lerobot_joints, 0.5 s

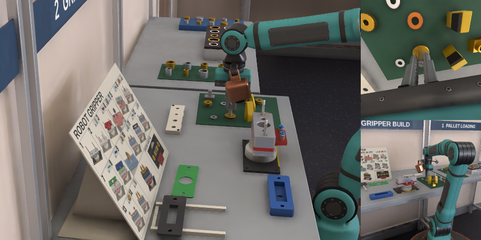R joints 25 -21 126 0 76 -105, 394 -156 41, 0 0 -100, -98 18 0, 11. Camera 729 1506 798, -9 -90 -43, -100 9 3
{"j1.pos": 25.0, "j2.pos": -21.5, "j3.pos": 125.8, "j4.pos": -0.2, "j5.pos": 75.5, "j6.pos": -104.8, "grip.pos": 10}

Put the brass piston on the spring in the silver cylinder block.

{"j1.pos": 22.6, "j2.pos": -23.3, "j3.pos": 119.9, "j4.pos": -0.3, "j5.pos": 83.3, "j6.pos": -100.9, "grip.pos": 0}
